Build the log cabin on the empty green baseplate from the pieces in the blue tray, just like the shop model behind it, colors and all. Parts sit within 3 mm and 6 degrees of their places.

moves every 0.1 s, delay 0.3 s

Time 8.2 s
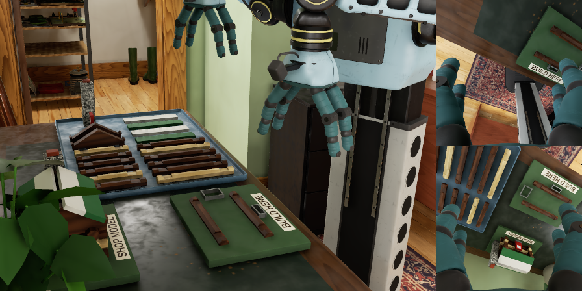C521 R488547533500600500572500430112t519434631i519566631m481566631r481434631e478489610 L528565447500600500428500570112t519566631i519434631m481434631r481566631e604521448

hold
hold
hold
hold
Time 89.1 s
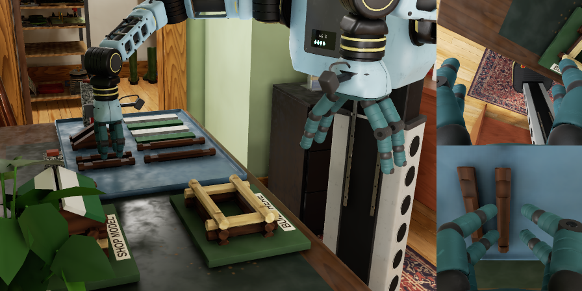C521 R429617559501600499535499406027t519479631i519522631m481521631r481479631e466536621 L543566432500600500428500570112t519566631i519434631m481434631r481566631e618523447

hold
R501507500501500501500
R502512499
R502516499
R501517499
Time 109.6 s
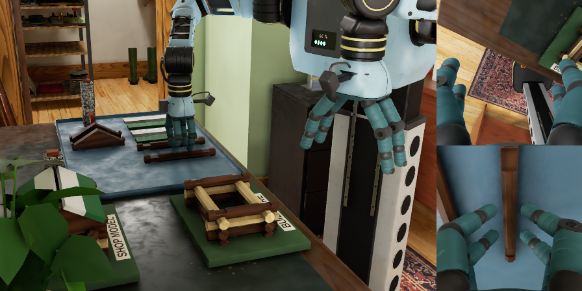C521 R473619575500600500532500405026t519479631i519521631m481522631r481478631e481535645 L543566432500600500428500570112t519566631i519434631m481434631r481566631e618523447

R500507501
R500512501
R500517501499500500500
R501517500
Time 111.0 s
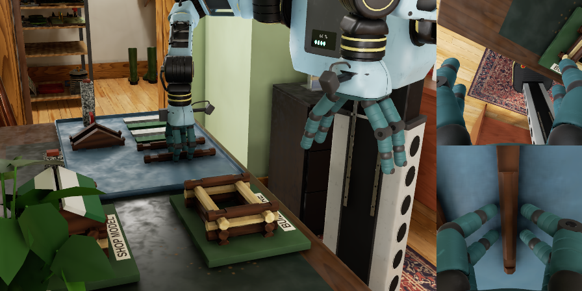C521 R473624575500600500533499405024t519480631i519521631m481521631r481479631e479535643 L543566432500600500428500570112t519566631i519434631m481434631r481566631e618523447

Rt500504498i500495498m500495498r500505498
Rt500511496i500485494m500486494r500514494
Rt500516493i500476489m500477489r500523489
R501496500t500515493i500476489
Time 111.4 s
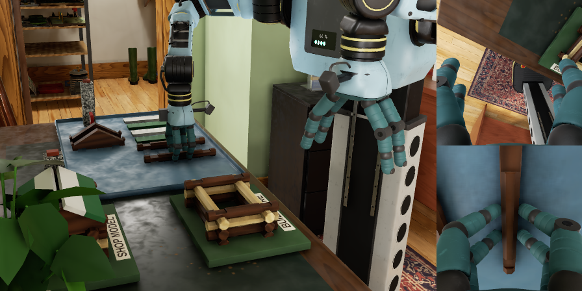C521 R473624575500600500533499405018t519484631i519518631m481517631r481483631e479535643 L543566432500600500428500570112t519566631i519434631m481434631r481566631e618523447

R501487500
R502475493500495500500t500514494i500477490r500521490
R505464480500488500500
R509460461500477500500
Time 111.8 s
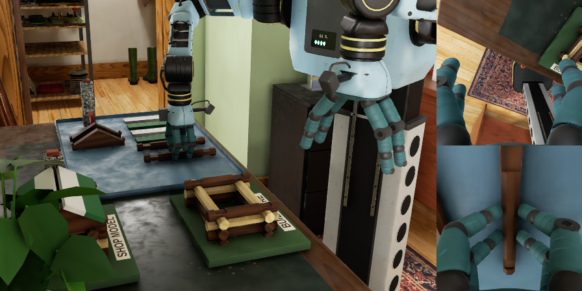C521 R473624575500600500533500405014t519486630i519516630m481515630r481485630e479535643 L543566432500600500428500570112t519566631i519434631m481434631r481566631e618523447

R513463442500467500500e464495454
R516470428501460500500
R518477421501457501500
R519483418500456501500
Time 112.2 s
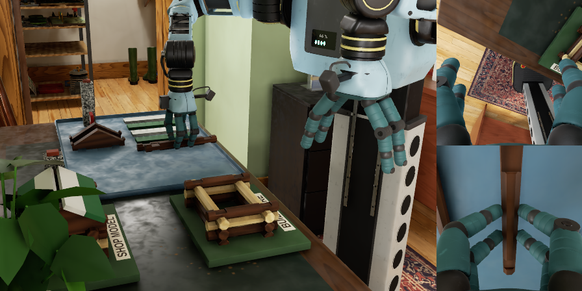C521 R474613568500600499547499411014t519486630i519516630m481515630r481485630e478535642 L544566432500600500428500570112t519566631i519434631m481434631r481566631e618523447

R520487416499456500500
R521491415499456500500e488492408
R521494415499457499500e498493408
R521496414499457500500
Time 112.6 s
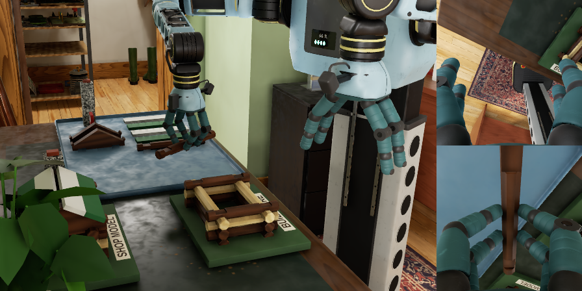C521 R479605542500600501582501443014t519486630i519516630m481515630r481485630e464532618 L543566432500600500428500570112t519566631i519434631m481434631r481566631e618523447

R520498414499458500500
R519501417499461500500
R518503423498465500500t500513495i500478490m500479491r500520491
R515505436498471500500
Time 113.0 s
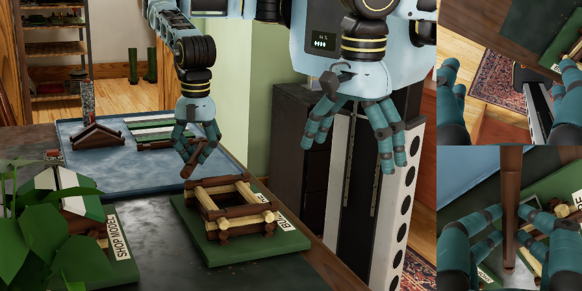C521 R485603515500600502599500487014t519486630i519516630m481515630r481485630e462531588 L543566432500600500428500570112t519566631i519434631m481434631r481566631e618523447

R510507454498480500500
R505507473498488500500
R502506487
Re503496496
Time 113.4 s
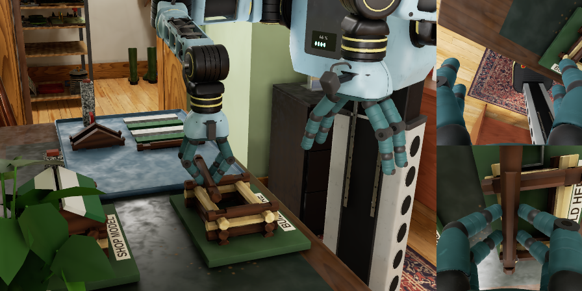C521 R491603490500600502597500526014t519486630i519516630m481515630r481485630e470533564 L544566432500600500428500570112t519566631i519434631m481434631r481566631e618523447

R499502500499499500500t500512495i500479491m500480491r500519492
Rm500481491
hold
hold
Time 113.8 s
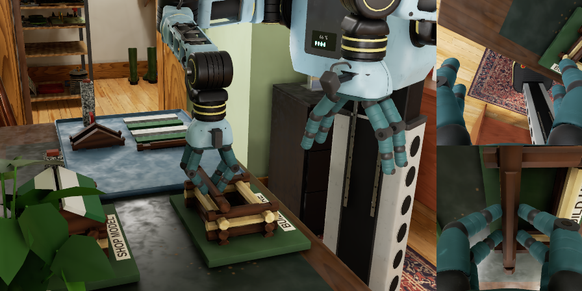C521 R492605485500600500595500533014t519486630i519516630m481515630r481485630e474535558 L544566432500600500428500570112t519566631i519434631m481434631r481566631e618523447

hold
hold
R499501502
R499501503
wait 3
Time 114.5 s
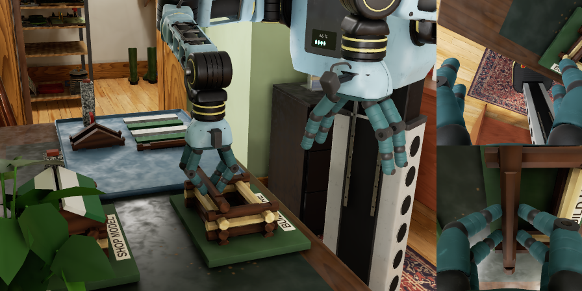C521 R491605485500600500594500533014t519486630i519516630m481515630r481485630e474534558 L544566432500600500428500570112t519566631i519434631m481434631r481566631e618523447

hold
R500502502500500499500
R499504502500499498500
R499508502
R500510501500499498500
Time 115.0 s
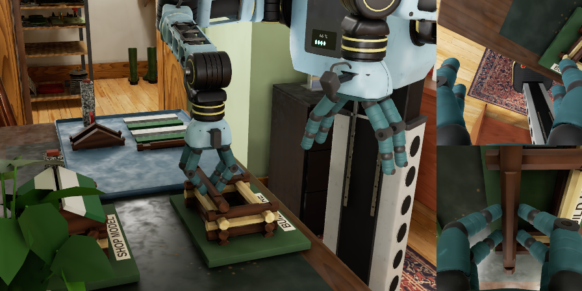C521 R491605486500600500594500533014t519486630i519516630m481515630r481485630e473534558 L544566432500600500428500570112t519566631i519434631m481434631r481566631e618523447

R500510501
R500508501
R500505501
hold
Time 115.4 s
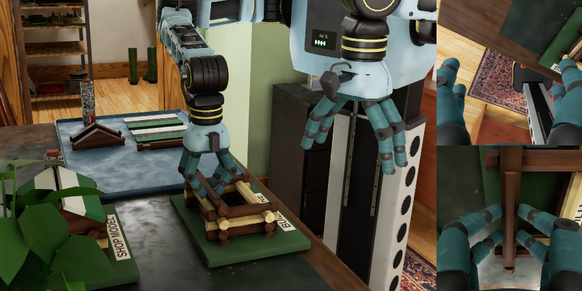C521 R491607486502600500594498534014t519486630i519516630m481515630r481485630e473535559 L544566432500600500428500570112t519566631i519434631m481434631r481566631e618523447

hold
hold
hold
Rt500506498i500489496m500490496r500510496
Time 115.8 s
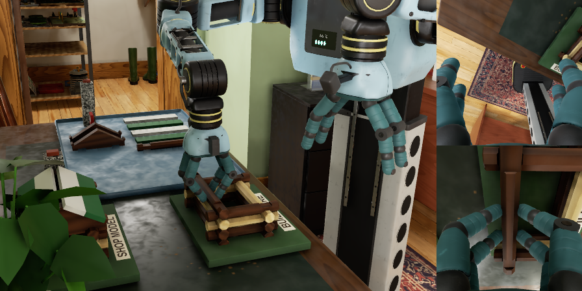C521 R491609486503600500594497534014t519486630i519516630m481515630r481485630e473536558 L544566432500600500428500570112t519566631i519434631m481434631r481566631e618523447

Rt500499500i500499500m500501500r500501500
Rt500498500i500502500m500502500r500498500
Rt500496500i500504500m500504500r500496500
hold
Rm500502500
Rt500498500r500498500
Rt500498500m500501500
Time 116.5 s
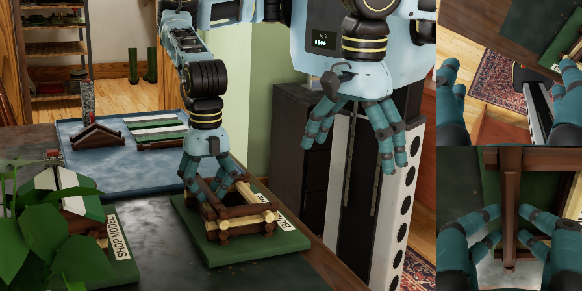C521 R491609486502600500594498534020t519482630i519519631m481519630r481482630e474536558 L544566432500600500428500570112t519566631i519434631m481434631r481566631e618523447

R500496502t500498501m500501501r500498501
R500489502i500501501
R498481509500503500500m500501501
R494475523500508500500m500501500
R489476542500515500500
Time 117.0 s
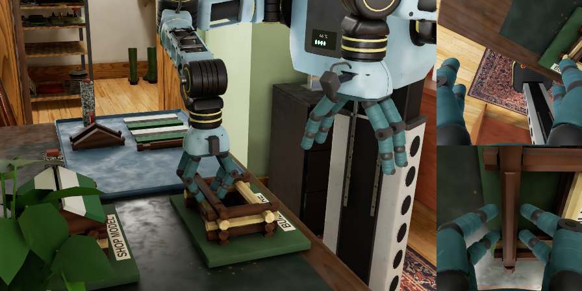C521 R491608486502600500594498534025t519479631i519520631m481521631r481479631e473536558 L544566432500600500428500570112t519566631i519434631m481434631r481566631e618523447

R484483561500523501500
R481493574501530501500e474488568
R481501581501535500500e479491574
R482507583501538500500
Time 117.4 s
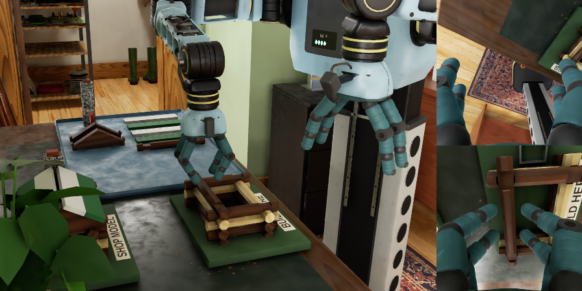C521 R489601493502600500597498525027t519479631i519522631m481521631r481478631e470533564 L544566431500600500428500570112t519566631i519434631m481434631r481566631e618523447

R484512584502539500500
R484514584502540500500
R484516583502540500500
R484517583501539500500
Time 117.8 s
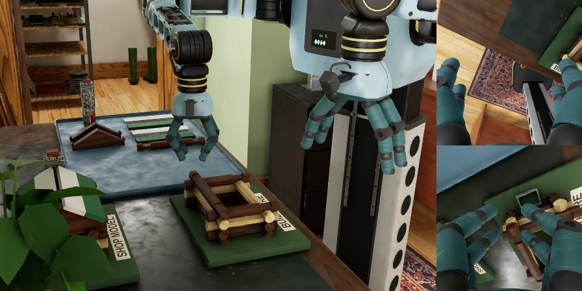C521 R482600518501600499599499487027t519479631i519522631m481522631r481478631e462530588 L544566432500600500428500570112t519566631i519434631m481434631r481566631e618523447

R484517583501538500500
R484517583501537500500
R484517583501535500500
R484516582501533500500
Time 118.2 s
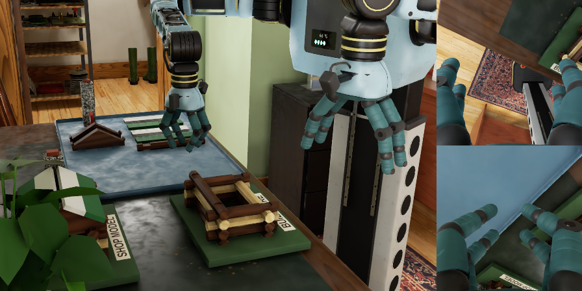C521 R477605545501600499584499446027t519479631i519522631m481522631r481478631e464532615 L543566432500600500428500570112t519566631i519434631m481434631r481566631e618523447

R483516583502531500500e563504566
R483517579502528500500e562502555
R484518572501524500500
R487519558501518501500
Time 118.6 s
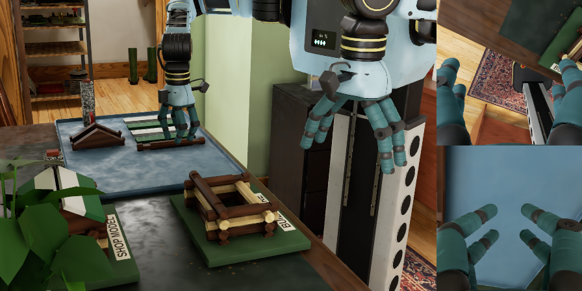C521 R471610571501600499558498419027t519479631i519522631m481522631r481478631e478534642 L543566432500600500428500570112t519566631i519434631m481434631r481566631e618523447

R491519540501511501500
R495516523
R498510511
hold
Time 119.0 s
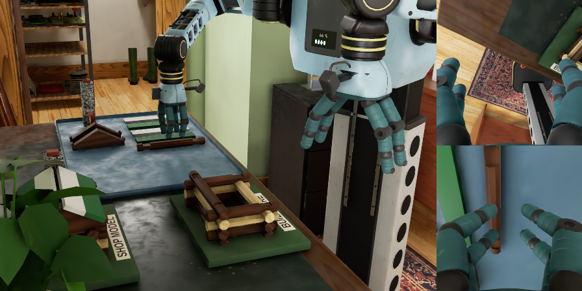C521 R466615593500600499535499407027t519479631i519522631m481522631r481478631e496534657 L544566432500600500428500570112t519566631i519434631m481434631r481566631e618523447

hold
R501501501500501500500
hold
R501502500
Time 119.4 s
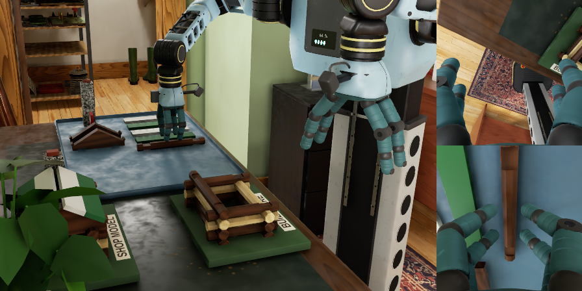C521 R465618597500600500533500406027t519479631i519522631m481522631r481478631e499534658 L543566432500600500428500570112t519566631i519434631m481434631r481566631e618523447

R501507499
R501512499
R501517499
R501517500
R501513500
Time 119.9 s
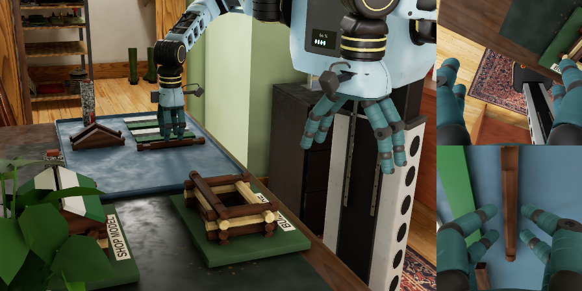C521 R465619597500600500532500405027t519479631i519522631m481522631r481478631e498534658 L543566432500600500428500570112t519566631i519434631m481434631r481566631e618523447

hold
R501503500500500500500
hold
hold
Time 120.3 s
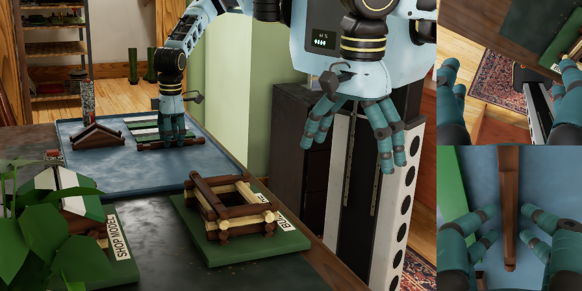C521 R465624596500600500532500405027t519479631i519522631m481522631r481478631e496534657 L543566432500600500428500570112t519566631i519434631m481434631r481566631e618523447

hold
hold
R501501499
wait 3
R501501500
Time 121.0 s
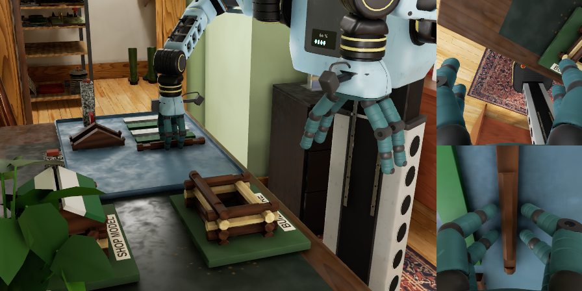C521 R465624596500600500532500405027t519479631i519522631m481522631r481478631e495534656 L543566432500600500428500570112t519566631i519434631m481434631r481566631e618523447

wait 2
R501501500t500505500i500494500m500495500r500506500
hold
Rt500505500i500494500m500495500r500506500
Rt500501500i500498500m500499500r500502500
R501501500t500507497i500489495m500490496r500511495
Rt500513494i500480491m500481492r500520491
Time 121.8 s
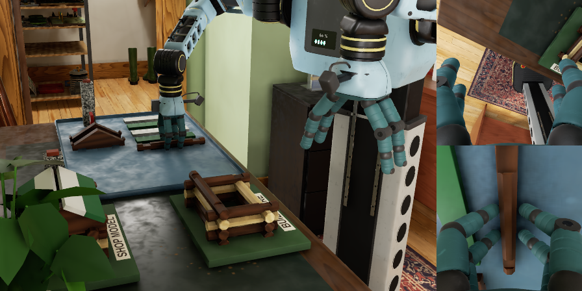C521 R465624596500600500532500405020t519482631i519518631m481519631r481482631e495534656 L543566432500600500428500570112t519566631i519434631m481434631r481566631e618523447

R501497500i500479491m500480492r500520491
R501488500i500481491m500482492r500518492e509502505
R502475494500497500500m500482492e510502506
R503462482500491500500i500480491e503502502
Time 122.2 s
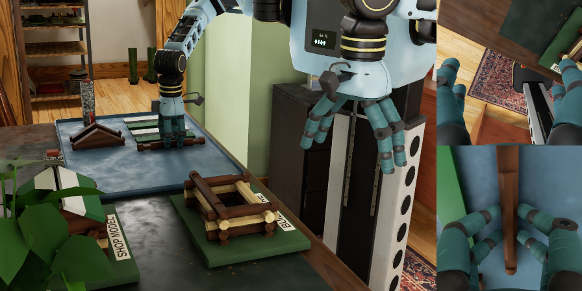C521 R465624596500600500532500405014t519485630i519515631m481516630r481485631e495534656 L543566432500600500428500570112t519566631i519434631m481434631r481566631e618523447

R507457465500482500500t500512495m500481492r500519491e487502492
R513459447500473500500
R520466434500467500500
R526474427500463500500
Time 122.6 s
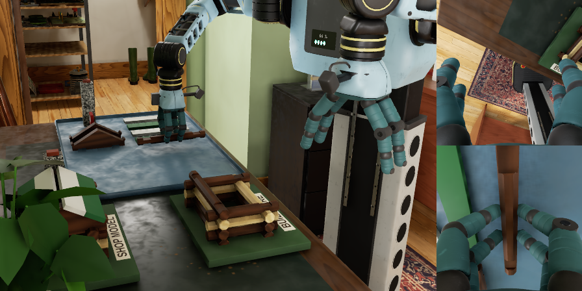C521 R466618594500600500535500406014t519485630i519515631m481516630r481485631e497534657 L543566432500600500428500570112t519566631i519434631m481434631r481566631e618523447

R531481425500462500500
R535486424500462500500
R537490424500463500500e449492419 Le498498500
R539493424499464500500e458491412
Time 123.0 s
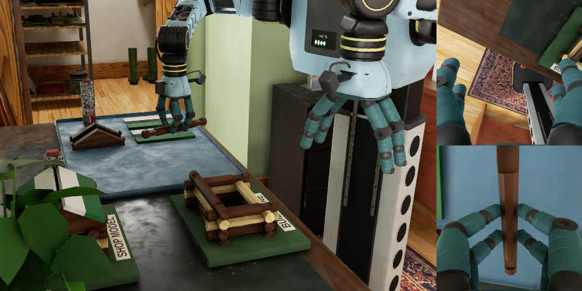C521 R470606575500600500563500423014t519485630i519515631m481516630r481486630e484534648 L543566432500600500428500570112t519566631i519434631m481434631r481566631e618523447

R540495425499465500500e468491409
R541497425499466499500e479493407
R542499425499467499500e490494406
R542501425499468499500e500498408
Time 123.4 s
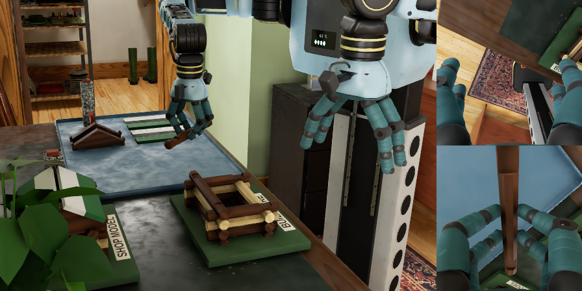C521 R481602551500600501589501455014t519485630i519515631m481516630r481486630e467532624 L543566432500600500428500570112t519566631i519434631m481434631r481566631e618523447

R543503425499469500500e510500410
R543505425499471500500e519502414
R542507429498473499500e526504422
R538508434498476499500
